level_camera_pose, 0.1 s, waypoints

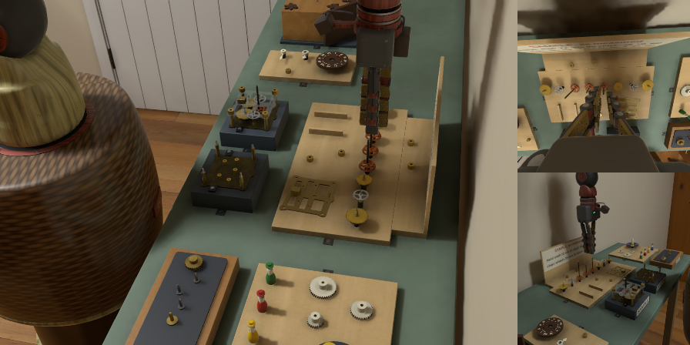R 140 628 866, -1 100 0, -25 0 -97, 12. Camera 744, -5 64 76, 100 8 0
R535657466499600500475500403012

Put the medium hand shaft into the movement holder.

R535665466500600499476499403012
